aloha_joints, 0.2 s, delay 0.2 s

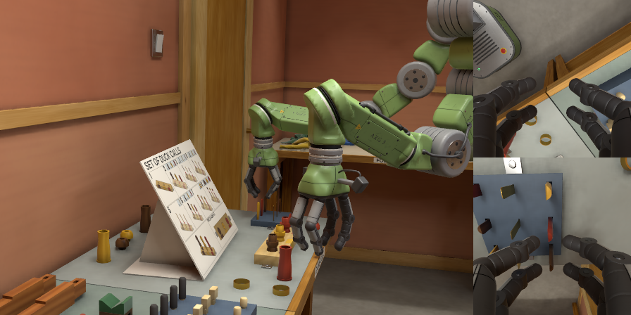R joints 6 26 12 58 133 116 134, 591 -285 909, 0 -14 -99, 100 0 0, 25, tips 19 -21 146, 18 20 147, -18 21 147, -18 -20 147. L joints 45 -22 50 87 115 154 -56, 320 440 983, 0 0 -100, 57 82 0, 36, tips 18 26 146, 18 -26 147, -18 -26 147, -18 26 147. Torso joints 840. Base. Camera 205 1490 1301, 26 -95 -15, -96 -26 3
[0.793, -0.383, 0.872, 1.519, 2.006, 2.686, -0.971, 0.29, 0.018, 0.026, 0.146, 0.018, -0.026, 0.147, -0.018, -0.026, 0.147, -0.018, 0.026, 0.147, 0.104, 0.446, 0.213, 1.015, 2.325, 2.031, 2.347, 0.20, 0.019, -0.021, 0.146, 0.018, 0.020, 0.147, -0.018, 0.021, 0.147, -0.018, -0.020, 0.147, 0.840, 0.000, 0.000, 0.000]

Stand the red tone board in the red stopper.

[0.794, -0.383, 0.872, 1.519, 2.006, 2.686, -0.971, 0.28, 0.018, 0.026, 0.146, 0.018, -0.026, 0.147, -0.018, -0.025, 0.147, -0.018, 0.026, 0.147, 0.104, 0.477, 0.146, 0.964, 2.390, 1.907, 2.424, 0.12, 0.019, -0.018, 0.146, 0.018, 0.018, 0.147, -0.018, 0.019, 0.147, -0.018, -0.018, 0.147, 0.840, 0.000, 0.000, 0.000]
